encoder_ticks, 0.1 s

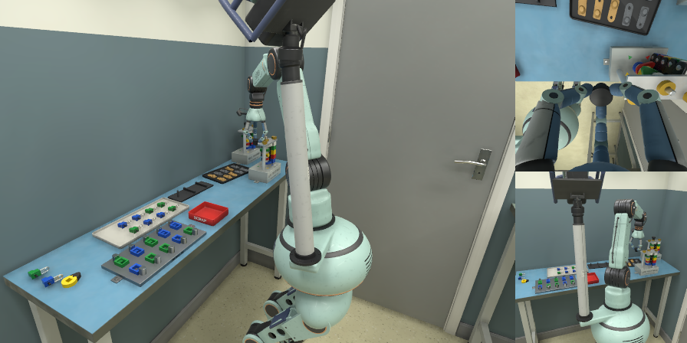R joints 45 11 95 7 67 73, 329 -323 231, 0 -1 -100, -50 -86 1, 29, tips 0 -22 146, 19 11 146, -20 12 146. Torso joints 244. Base. Camera -291 897 597, 41 -84 -36, -89 -45 3
2564,2173,3131,2125,2809,2875,29,0,-22,146,19,11,146,-20,12,146,244,0,0,2048

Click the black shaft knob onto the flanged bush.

2606,2207,3022,2127,2889,2847,14,0,-6,139,1,1,136,0,-1,136,244,0,0,2048
